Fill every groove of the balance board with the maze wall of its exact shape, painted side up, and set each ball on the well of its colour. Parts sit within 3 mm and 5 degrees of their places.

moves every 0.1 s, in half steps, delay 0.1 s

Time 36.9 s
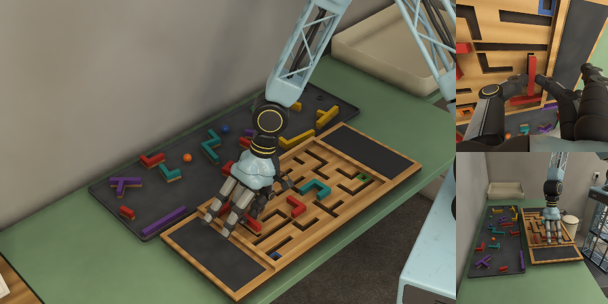C537 R490790562476596487428473436008t500482676i530601674m500514678r470606672e566624575

R507504493
R507500496
R504502499501500499500
R500504500503500491500
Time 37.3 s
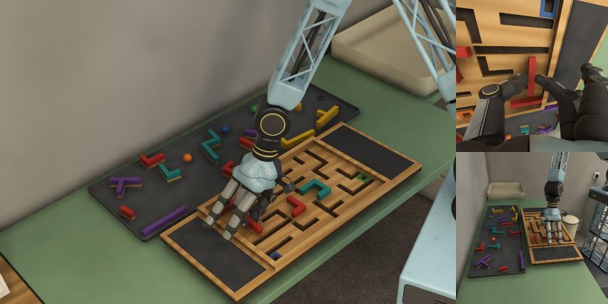C537 R491791561476596487428473436008t500482676i530601674m500514678r470606672e565624574

R496506496505500483500e463498472
R493506496508500477500
R494506494510500476500t500504499m500494498r500504498
R496504496508500483500t500501500m500498500r500501499
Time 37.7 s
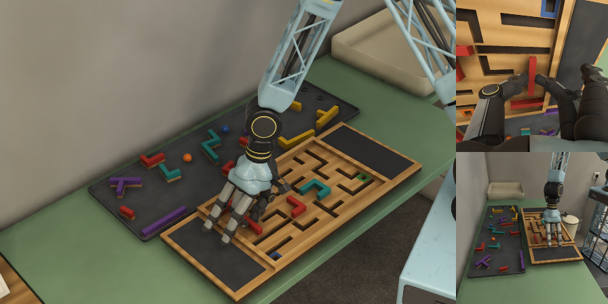C537 R491792561485598491426482436008t500482676i530601674m500514678r470606672e559624570

R497502497506500489500t500499500m500501500r500499500
Rr500498502
Rt500499500r500500501
Rt500499500m500501500
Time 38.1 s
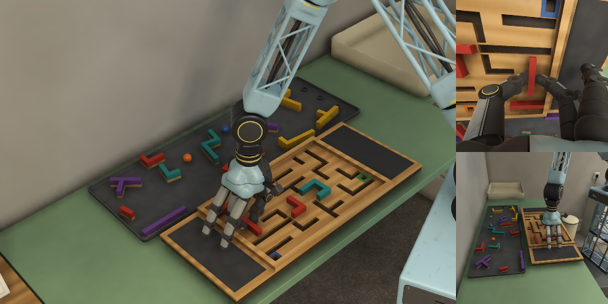C537 R490793561494600494424492435011t500481676i530601674m500516679r470606671e553624565

Rt500497500i500502499m500503500r500501499
Rt500497500m500504500
Ri500508496r500507495
Rt500499500i500514491r500515490
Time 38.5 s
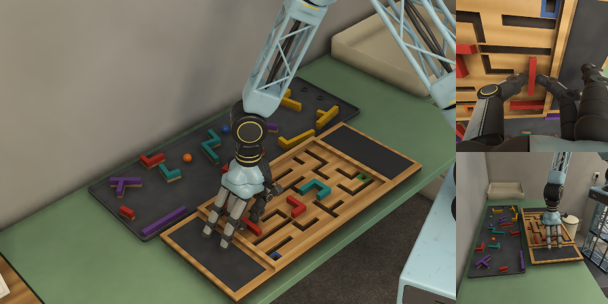C537 R490793561494600495424492435016t500479676i530602673m500518678r470603673e552624565

Ri500516489r500513491
R499498499i500511491r500516488
R489488503i500510492r500510492
R476476507500498500500i500509492r500509493
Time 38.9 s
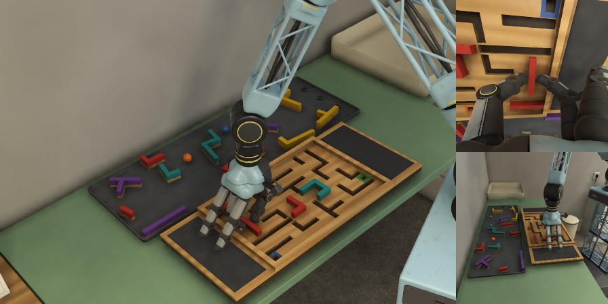C537 R490793561494600495424492435018t500478676i530616664m500520679r470615665e552624565

R451472516500496500500
R425474522500496500500t500499500m500501500r500503497
R401486530500494500500i500504496r500503497
R387494535500492500500r500503497
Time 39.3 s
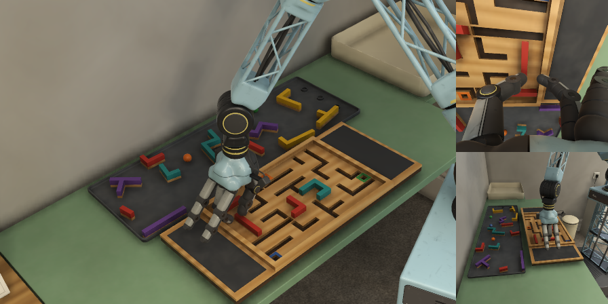C537 R481788564494600495426492433019t500478676i530621660m500520679r470622659e552625566

R382500538500492500500i500504496r500504496
R377500537500492503500i500503497
R379500538500492503500
R379500538501492501500e445574519
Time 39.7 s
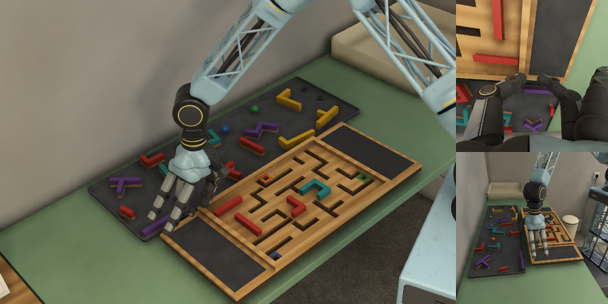C537 R457787571495600494430492429020t500477676i530621660m500521679r470622660e543637571

R379502538501492501500i500503497r500505496
R380502537500492503500
R387506535500492503500r500503497
R397512531501494501500i500503497
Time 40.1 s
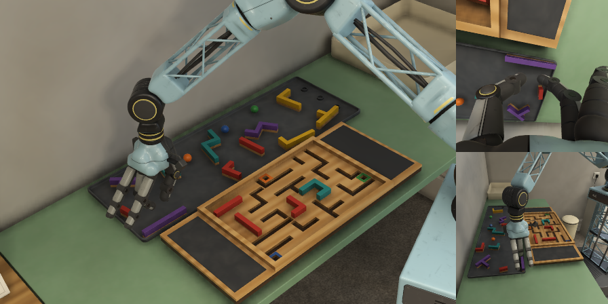C537 R432787579495600493434491425020t500477676i530620661m500521679r470625657e531653574

R418522524501496501500r500499501
R442530516503496503500i500503497
R470528510i500503497
R489518503i500503497
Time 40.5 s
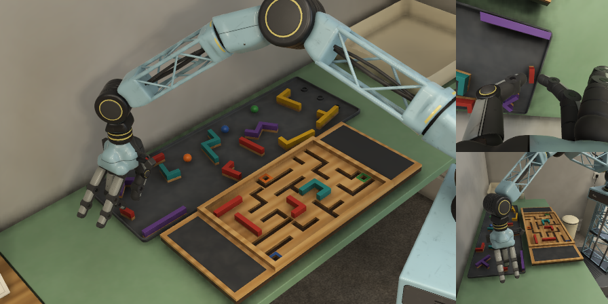C537 R414791584496600492437491423020t500477676i530618663m500521679r470625657e519670573

R499508501i500503497
hold
Ri500505496
Ri500506495
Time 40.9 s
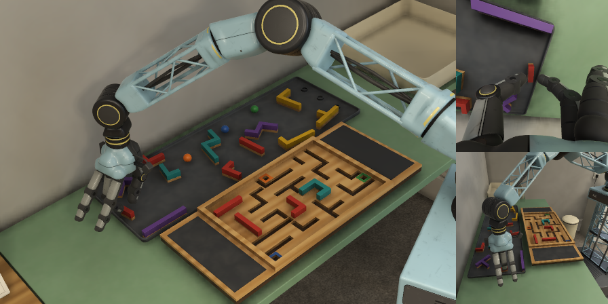C537 R413794585495600493437491423020t500477676i530616665m500521679r470624657e518672572

Ri500505496
Ri500505496
Ri500505496
Ri500505496
